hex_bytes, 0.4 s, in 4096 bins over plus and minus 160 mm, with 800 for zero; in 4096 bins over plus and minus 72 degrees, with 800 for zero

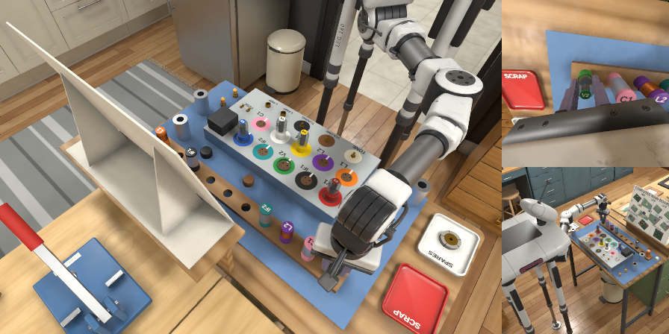R 166 647 228, 0 100 0, -93 0 37, 25. Base. Camera 1572, 0 80 59, 100 0 0

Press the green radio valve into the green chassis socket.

7CD82650F800800800FCA800800800
